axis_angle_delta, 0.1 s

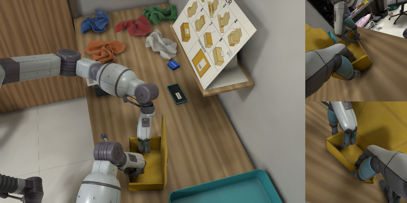R 603 -120 44, -21 0 -98, 98 -1 -21, 0, tips 26 48 153, 29 66 153, 6 61 152. L 699 16 28, 0 -1 -100, 23 97 -1, 25, tips 22 -43 154, 30 -88 155, 6 -88 155. Base. Camera 549 -699 1239, 16 61 -78, 96 -26 0

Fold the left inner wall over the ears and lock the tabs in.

right position: -0.1 -0.3 -1.2; rotation: -0.44 0.88 -0.14 0.9; thumb: 0.0 3.3 -1.5; index: 0.0 -1.7 -0.7; middle: 0.0 -0.6 -0.3
left position: 0.2 0.2 -0.1; rotation: 0.90 0.29 0.33 0.3; gripper: 0.0; thumb: 0.2 -2.2 -0.9; index: -0.1 1.9 -0.5; middle: 0.0 1.1 -0.4
base: 0.0 0.0 0.0
